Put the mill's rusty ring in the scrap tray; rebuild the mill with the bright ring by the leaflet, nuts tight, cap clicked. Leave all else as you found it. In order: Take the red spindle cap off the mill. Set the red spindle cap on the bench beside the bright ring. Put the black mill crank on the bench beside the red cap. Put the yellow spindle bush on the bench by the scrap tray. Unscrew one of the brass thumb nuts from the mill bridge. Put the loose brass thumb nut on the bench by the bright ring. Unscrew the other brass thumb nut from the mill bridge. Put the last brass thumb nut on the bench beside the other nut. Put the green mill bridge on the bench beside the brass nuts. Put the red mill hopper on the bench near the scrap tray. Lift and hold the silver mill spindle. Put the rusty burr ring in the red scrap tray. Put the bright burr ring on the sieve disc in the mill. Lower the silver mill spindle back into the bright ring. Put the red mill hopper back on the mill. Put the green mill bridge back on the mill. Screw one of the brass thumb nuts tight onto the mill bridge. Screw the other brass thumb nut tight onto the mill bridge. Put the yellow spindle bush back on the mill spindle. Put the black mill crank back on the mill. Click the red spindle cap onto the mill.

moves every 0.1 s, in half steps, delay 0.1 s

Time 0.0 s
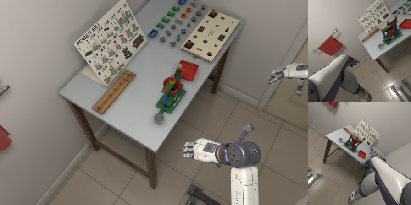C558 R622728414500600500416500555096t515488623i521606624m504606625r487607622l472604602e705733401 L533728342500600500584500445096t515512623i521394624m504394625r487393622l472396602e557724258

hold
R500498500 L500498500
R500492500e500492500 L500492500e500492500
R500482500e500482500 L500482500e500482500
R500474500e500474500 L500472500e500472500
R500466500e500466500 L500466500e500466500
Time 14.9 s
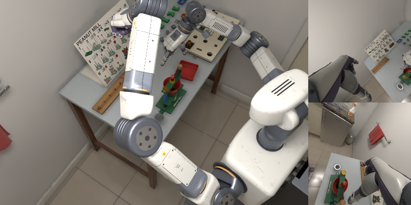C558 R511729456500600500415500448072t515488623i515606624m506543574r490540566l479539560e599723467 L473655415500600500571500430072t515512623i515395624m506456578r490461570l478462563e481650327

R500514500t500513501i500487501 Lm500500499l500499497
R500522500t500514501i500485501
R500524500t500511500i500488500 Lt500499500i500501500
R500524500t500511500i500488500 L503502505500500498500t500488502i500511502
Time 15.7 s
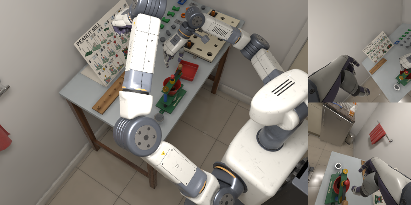C558 R511736456500600500415500448029t515516625i515576626m506543574r490540566l479539560e601727467 L475657417505600503570499429050t515498625i515409625m506457575r490460566l479461559e479652328

R498522500t500504499i500492499 L523578536515504477500t500487500i500511500
R500522500t502522494i503473492m500500498r500501498l500500498 L524582534515506477500t500489500i500512500e457546491
R500522500t501509498i501491498m500501500r500500499l500500499 L524582532517506477500t500491500i500511500e459548489
R500522500t501521494i502485495m500500498r500500498l500500498 L524582532517506477500t500492500i500505500e461550492
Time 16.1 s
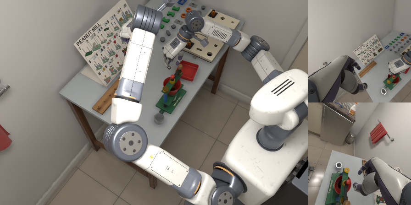C558 R511741456500600500415500448010t516527623i516561623m506543573r490540565l479539559e602729467 L481673425520597512567495426027t515483625i515424626m506457574r490460566l479461559e471661327

R500524500t499489503i498515504m500500501r500500501l500500501 L522584531517506477500t500497500i500504500
R500524500 L520586531515504479500i500501500
R500524500m500500502 L520586531515504479500t501491498i501511498m500500499r500500499l500500499
R500522500 L521584529517506479500t500497499i500502499m500499500r499500500l501500500
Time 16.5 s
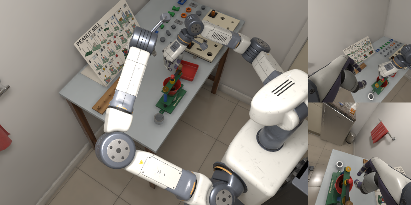C558 R511746456500600500415500448010t516529624i516565625m506543573r490540565l479539559e604732466 L486690432536591522564493423018t515477625i516431626m506457574r490460566l479461559e463672326

R502522500 L519586526517506477500i499498500r500500501e471562494
R500522500 L519588524517504477500t499503501r500500501l500500501
R500524500 L517588524517504479500
R500522500 L517592524519504479500m500501500
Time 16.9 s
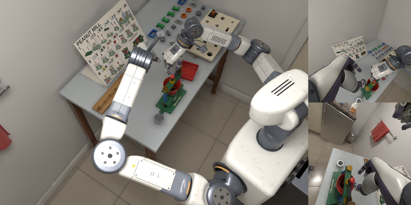C558 R511750456500600500415500448018t515524624i515569625m506544574r490540566l478539559e605734466 L491707438551581531560493420015t515474624i515432625m506456574r490460566l479461560e457685325

R500518500 L515592524519504479500e484570501
R500510500 L514592521519504479500e486568497
L514590519517504479500
L514594519517502477500
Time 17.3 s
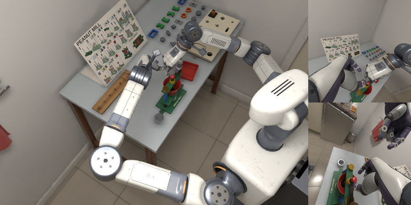C558 R511754456500600500415500448018t515523624i515569625m506544574r490540566l478539559e605736466 L495726443563568538556495417016t515475625i515432625m506457575r490460566l478461560e453699325

R500500500 L513594517519502477500
L509594514519502479500
L506596511519502479500e506582501
L504586509516502481500e508566502
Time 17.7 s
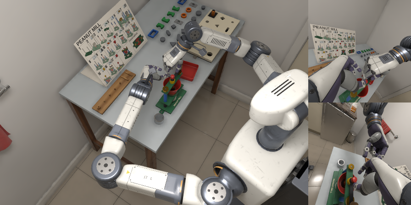C558 R511754456500600500415500448018t515523624i515569625m506544574r490540566l478539559e605736466 L498745447573552544554497416016t515475625i515432625m506457574r490460566l478461560e452717326

L503572505513502484500e510560502
L501548504510500490500e509550498
L500530502505500495500e507540495
L500516500505500497500
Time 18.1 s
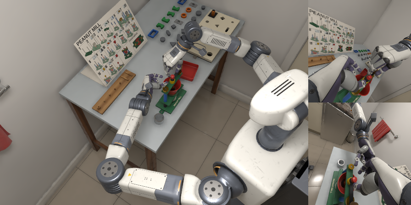C558 R511754456500600500415500448018t515523624i515569625m506544574r490540566l478539559e605736466 L499759449579539548552499415016t515475625i515432625m506457574r490460566l478461560e454730326

L498512500503500496500
R500500500 L498510500
hold
hold
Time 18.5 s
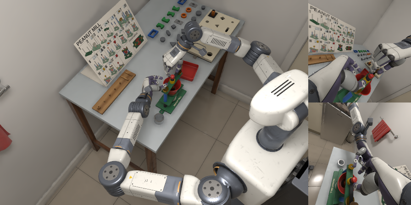C558 R511754456500600500415500448018t515523624i515569625m506544574r490540566l478539559e605736466 L499762449580536549552500415016t515475625i515432625m506457574r490460566l478461560e455735325

R500502500
R500508502
R498516502
R498522502
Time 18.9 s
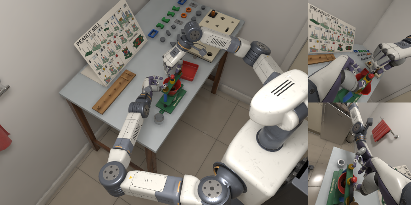C558 R511755456500600500415500448018t515523624i515569625m506544574r490540566l478539559e605736466 L499762449580536549552500415016t515475625i515432625m506457574r490460566l478461560e455735325

R498524500 L502500502
R500524500 L509500506
R500520500t500506500i500496500 L518500510e504500511
R502512500 L522500513e507506516
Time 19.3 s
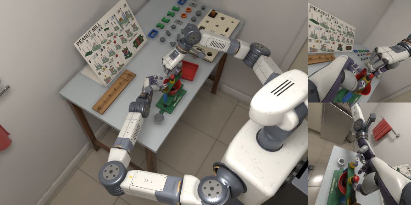C558 R511760456500600500415500448018t515523624i515569625m506544574r490540566l478539559e606738465 L500762449580536549552500415016t515475625i515432625m506457574r490460566l478461560e455735326

Rt500505500i500496500 L523502515e507504518
Rt500505500i500496500 L521502515
Ri500496500 L521502515
Rt499505500i500496500 L521502515
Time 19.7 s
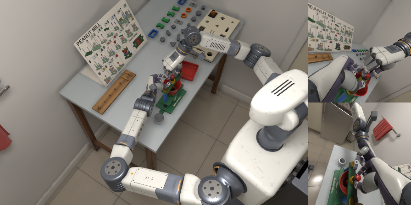C558 R511761456500600500415500448009t516530625i516565625m506543574r490540566l478539559e607739465 L504762452580536549552500415016t515475625i515432625m506457574r490460566l478461560e457736329

Rt500501500i500499500 L519500514
Rt500506498i500494498m500500499 L518500512
Rt501512496i501489496m500500497r500500497l500500498 L516500510
Rt501516495i502485495l501500497 L509500506
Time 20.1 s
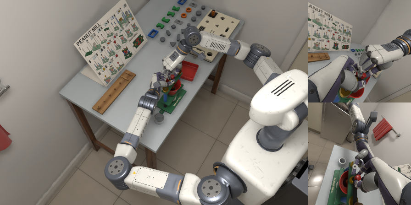C558 R511761456500600500415500448006t515532625i515563625m506543574r490540566l478539559e606739465 L509762455580536549552500415016t515475625i515432625m506457574r490460566l478461560e459741332

Rm500500497r500500497 L504500503
Rm500500497r500500497l501501498
Rm500500497r500500497l500500498 Lt500494500i500504500
Rt502516495m500500497r500500497l500500498
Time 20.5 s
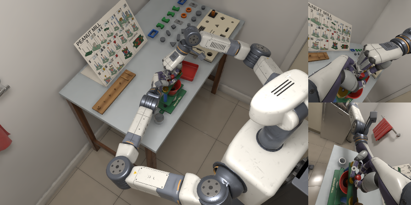C558 R511761456500600500415500448005t515533624i515561625m506544570r490540562l479540556e607739465 L510763456580536549552500415016t515475625i515432625m506457574r490460566l478461560e460742333

Lt500494500i500504500
Rm500500497r500501497l500501498 Lt500495500i500504500
Lt500499499i500504500
Rm500500497l500501498 Lt500500499i500505500
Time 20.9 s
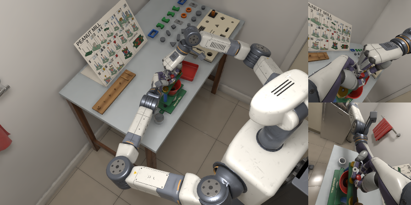C558 R511761456500600500415500448005t515533624i515561625m506544567r491540559l479540554e607739465 L510763456580536549552500415007t515469625i515436625m506457574r490460566l478461560e460742333

Rm500500497r499501499l500501498 Lt500496499i500502499
Lt501489498i501507498m500500498r500500498l501500498
Lt501483496i502512496m500500497r500500497
Rm500501499r500501499 Lt501482494i502514495m500500497r500500497l501500497
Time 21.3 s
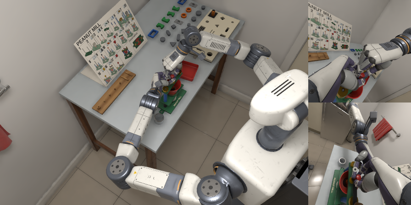C558 R511761456500600500415500448005t515533624i515562625m507544563r490542557l478542551e607739465 L510763456580536549552500415006t515468625i515439625m506457574r490460566l479461559e460742333

Li503515495m500500497r500500497
Lm500500497r500500497l501500497
Lm500500497r500500497
Lm500500497r500500497l500500498
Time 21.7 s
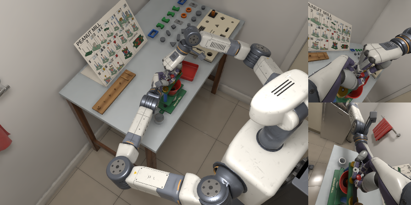C558 R511761456500600500415500448005t515533624i515562625m507545562r490542556l478542551e606739465 L510763456580536549552500415004t515467624i516439625m506456570r490460562l479461556e460743333

Lt502484495m500500497r500500497l500500498
hold
Rt503526489i505475489m500500501r500500501l500500501 Lt503473489i503525489m500500497r500499499l500499498
Rt506540479i508463479 Lt506459478i507538478m500499498l500499499
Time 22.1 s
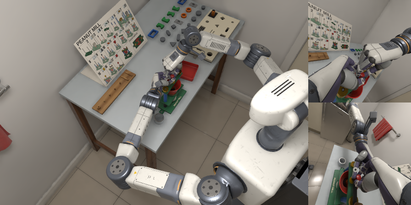C558 R511761456500600500415500448005t515533624i515562625m507545562r490542556l478542551e606739465 L510763456580536549552500415004t515467624i517439625m507456566r490461559l479461553e460743333

Rt506543475i509459475 Lt506456475i506541474m500499498r499499499l500499499
Rr500501499 Lt506456475r499499499l500499499
Rl501500499
R498500500i509458474 Lm500500499r500499499l500499499
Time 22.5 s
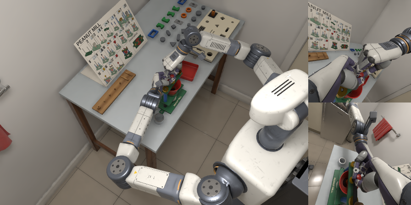C558 R511761456500600500415500448003t515535624i515562625m507545563r490543557l478542552e606739465 L511763456580536549552500415002t515465624i516440625m507455564r490459558l478459552e460743333

Rt507540477m500500499 Lr500499499
hold
hold
Lr500498499
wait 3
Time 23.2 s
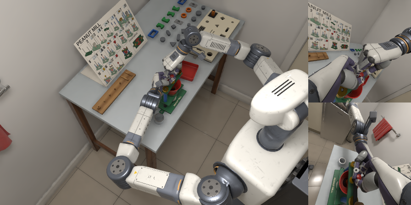C558 R511761456500600500415500448003t515536624i516562625m507545562r490543556l479542551e606739465 L510763456580536549552500415002t515465624i516440625m507455563r490457556l478458551e460743333

R498488500 L494486499
R498476500 L496472499
R498468500 L496464499
R498468498 L496466497
R502478500t506537479 L494476499
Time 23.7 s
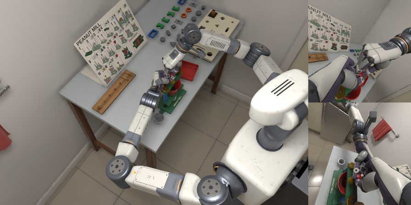C558 R510757456500600499415499448002t515538623i515564625m507545562r490543556l479542551e605737465 L511758456580536549552500415000t516462623i517442624m507455562r490457556l478458551e460741333

R502486500 L494484499
R502492500t506534480 L495490497
R500496502t508531482 L496494497t500468481i507535477
R500492502t509531480i507463478 L498500498t502471483
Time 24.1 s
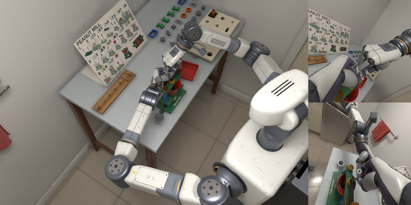C558 R511754456500600499415499448000t511545620i517557623m507545562r490543556l479542551e605736466 L510754456580535549552500415000t519454620i517444623m506455562r490457556l478458551e459740333

R500492500i507467480 L498500500t501470482i508538475
Rt501490504i498509503m500500503r500499502l500499502 L500502500
R500494498t501496504i499504503m500499512r500497510l500497509 Lt498491498i501509497m500501510r500503509l501503508
Rt501499503 Lt501476488i505524488m500501508r500503507l501502506
